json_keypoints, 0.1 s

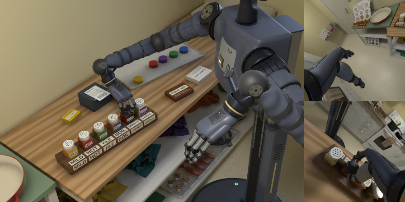R 479 -251 114, 0 0 -100, -60 80 0, 44, tips 14 17 124, 25 76 125, 6 76 125, -10 40 63, -21 39 56. L 373 440 463, 0 0 -100, -100 0 0, 96, tips 15 12 123, 21 -106 124, 4 -106 125, -13 -107 122, -28 -104 102. Base. Camera 692 1163 1238, -18 -77 -61, -96 28 -6
{"right": {"points": [479.1, -251.0, 233.8, 498.4, -276.8, 113.9, 460.4, -225.9, 113.6], "thumb": [14.4, 17.3, 124.3], "index": [24.5, 75.6, 125.3], "middle": [6.0, 76.0, 124.9], "ring": [-9.8, 39.8, 62.7], "little": [-21.0, 39.0, 56.3]}, "left": {"points": [373.4, 440.4, 583.0, 315.4, 440.4, 463.0, 431.4, 440.2, 463.1], "thumb": [15.0, 12.0, 123.1], "index": [21.1, -105.7, 124.2], "middle": [4.0, -106.2, 125.3], "ring": [-12.5, -106.9, 121.5], "little": [-28.1, -104.4, 102.2]}, "base": [0.0, 0.0, 0.000]}

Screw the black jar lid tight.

{"right": {"points": [479.4, -250.8, 231.7, 485.1, -275.0, 111.8, 473.9, -227.5, 111.6], "thumb": [17.6, 46.6, 116.5], "index": [22.8, 60.9, 122.3], "middle": [5.7, 61.2, 121.1], "ring": [-9.8, 39.8, 59.7], "little": [-20.1, 40.0, 54.8]}, "left": {"points": [373.4, 440.2, 583.1, 315.4, 440.2, 463.1, 431.4, 440.1, 463.2]}}
